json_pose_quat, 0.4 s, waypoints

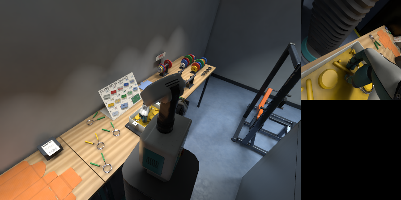R 289 -420 76, -1 4 -100, -23 97 4, 20, tips 15 29 125, 23 63 125, 7 64 125, -10 41 59, -21 39 54. Base. Camera -126 398 1099, 32 -68 -65, -88 -47 5
{"arm": {"position": [0.289, -0.420, 0.076], "rotation": [0.001, 0.116, -0.993, -0.019], "gripper": 0.020, "thumb": [0.015, 0.029, 0.125], "index": [0.023, 0.063, 0.125], "middle": [0.007, 0.064, 0.125], "ring": [-0.010, 0.041, 0.059], "little": [-0.021, 0.039, 0.054]}, "base": [0.000, 0.000, 0.000]}

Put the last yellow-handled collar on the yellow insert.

{"arm": {"position": [0.289, -0.420, 0.151], "rotation": [0.001, 0.116, -0.993, -0.018], "gripper": 0.019, "thumb": [0.015, 0.030, 0.124], "middle": [0.007, 0.065, 0.126], "ring": [-0.010, 0.040, 0.066], "little": [-0.022, 0.039, 0.058]}}
